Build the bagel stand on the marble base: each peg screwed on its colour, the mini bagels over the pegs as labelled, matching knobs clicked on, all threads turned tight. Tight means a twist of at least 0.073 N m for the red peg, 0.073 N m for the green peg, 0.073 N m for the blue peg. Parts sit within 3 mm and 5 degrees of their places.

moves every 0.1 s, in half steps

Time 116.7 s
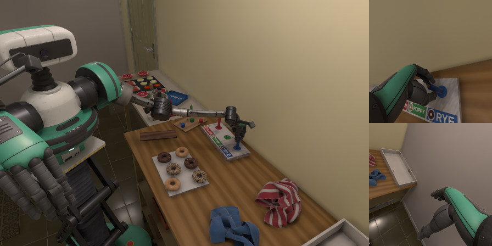C534 R442575317501600500584499446096t515488623i521606624m504606625r487607622l472604602e339550333 L574687494501600499446500416019t514471624i524436625m506436625r490459564l478461557e475641494

L497500497501442502500r500500502l500500502
Lr500500502
L498500501501496502500l500500502
hold
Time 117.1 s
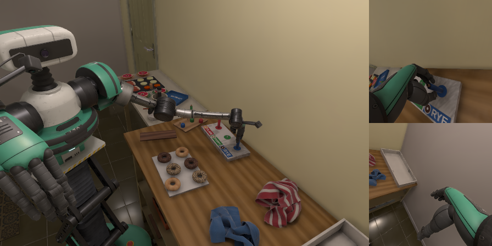C534 R442575317501600500584499446096t515488623i521606624m504606625r487607622l472604602e339550333 L574687494500600500461500408019t514471624i524436625m506436625r490459566l478461559e479637486

Ll501500501
Lt501497500i499503500m500503500
Lt501495500i499505500m500505500
L499498498500502500500t500495500
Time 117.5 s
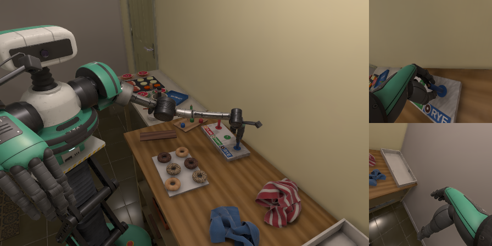C534 R442575317501600500584499446096t515488623i521606624m504606625r487607622l472604602e339550333 L574687494500600500461500408013t515467624i523439625m506440625r490459566l479461559e479636486

L500498500t500495500i500505500m500505500
L500500500500508500500t500498499i500501499m500501499
L500498500500528500500t501492497i499504498m500503498r500500498l500500499
L500500500500556500500t501487495i499506497m500505497r500500497l500500497
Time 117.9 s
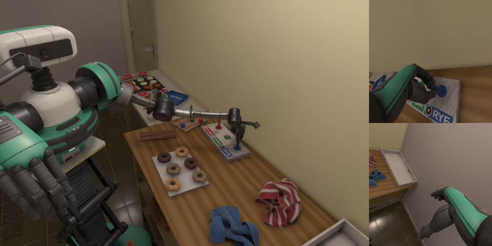C534 R442575317501600500584499446096t515488623i521606624m504606625r487607622l472604602e339550333 L574687494500600500448500414009t515465624i524440625m506441625r490459565l479461559e478639488

L500498500500582500500
L500498500500602500500t501488496i499507498m500506498r500500497
L502498499501610502500t501486495i499508498m500507497r500500497l501499498
L502498499501610502500t501489497i499506499m500505498l501499498
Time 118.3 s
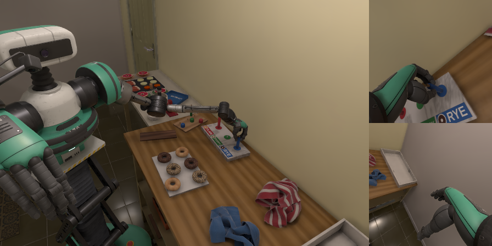C534 R442575318501600500584499446096t515488623i521606624m504606625r487607622l472604602e339550333 L574687494499600501404499470008t515464624i524441625m506442625r490459561l479460556e469643505

L502498499498606501500t502487496i499507498m500506497r500500497l501499498
L501498497498600501500t502484494i498507497m500507496l500500498e502468533
L502500499500596500500t503482493i498508497m500508496r500499497l500500498
L500500500501594502500l500500498
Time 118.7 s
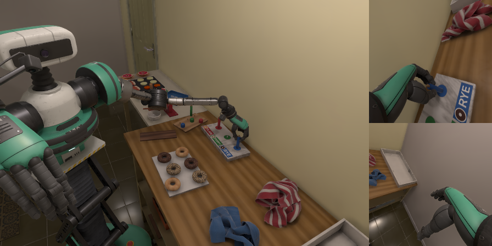C534 R442575318501600500584499446096t515488623i521606624m504606625r487607622l472604602e339550333 L574687494500600501406499533008t515465624i524442625m506442624r490459559l479460553e469638511

L499500498499580503500m499507497r500499498l500499498
L499500496498546501500r499499498
hold
hold
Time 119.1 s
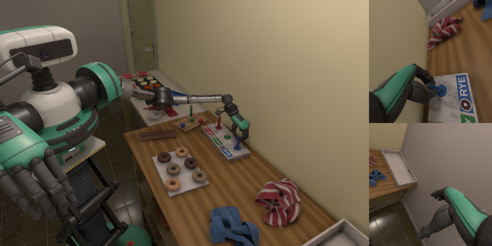C534 R442575317501600500584499446096t515488623i521606624m504606625r487607622l472604602e339550333 L574687494500600500424500565007t516464624i524441625m505443624r490458556l478459551e475633506

Lt501485495i499507498m500505498r500499499
L501500497500496500500t500494498i499503499m500502499
L501500497500482500500t500501500i500499500m500499500r500501500
L499500496500466500500t500501500r500501500
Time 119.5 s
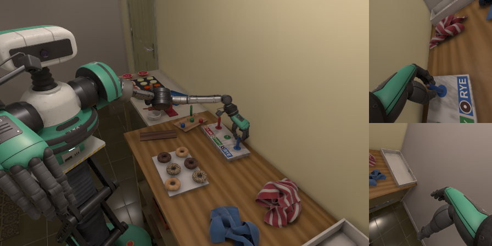C534 R442575317501600500584499446096t515488623i521606624m504606625r487607622l472604602e339550333 L575687494500600500419500559010t515467624i524441625m505442624r490458556l478459551e474634507

L499500496500440500500t501501500i500498500m500498500e463536523
L499498496500418500500t501501500i500497500m500498500
L499498498499406498500t501501500m500497500
L499498498501402497500
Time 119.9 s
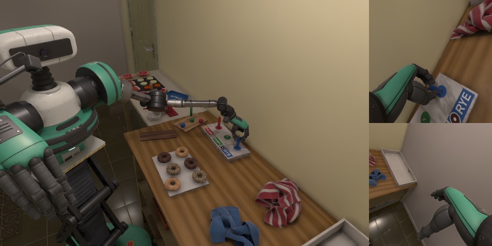C534 R442575317501600500584499446096t515488623i521606624m504606625r487607622l472604602e339550333 L574687494500600500400500504015t516468624i524438625m505439625r490459556l478459551e467640511

L499500498499402498500
L500500500500400500500t500501500m500499500r500501504l501502502
L500500500502400499500
L500500500502400499500i500499500m500499500l501502503
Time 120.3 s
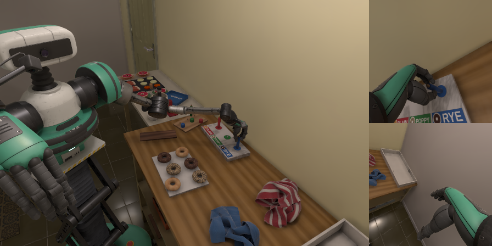C534 R442575317501600500584499446096t515488623i521606624m504606625r487607622l472604602e339550333 L574687494500600499422500437016t516469624i524437625m505438625r490460560l479460553e470643502

L498500501502404499500t499501500r500500502l500500504
L498498501503410501500m501499500r500500502l500500504
L497498499503434501500r500500502l500501503
L497498497503468501500t500501500r500500502l501501502
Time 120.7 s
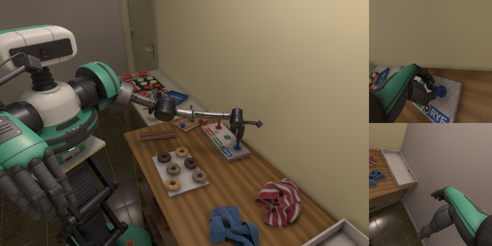C534 R442575317501600500584499446096t515488623i521606624m504606625r487607622l472604602e339550333 L575687494500600500467500406018t515469624i524437625m506437625r490460562l479461557e480635484

Lr500500502l500500502
Lr500500502
Lm500499500r500500502
Lr500500502
